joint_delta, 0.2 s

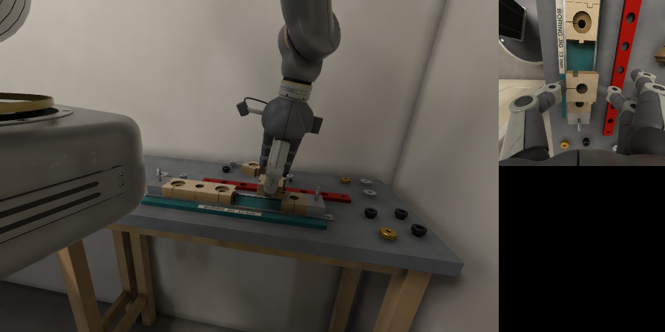R joints 29 24 9 128 0 36 -55, 450 -108 78, 1 15 -99, 96 29 6, 49, tips 0 -38 175, 30 95 176, 0 35 177, -30 98 175. Torso joints 817. Base. Camera 15 -262 268, 85 41 -33, 45 -89 5

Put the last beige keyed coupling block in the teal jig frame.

R509507504499506499489485t500525493i500500500m500463487r500497501 B500500500
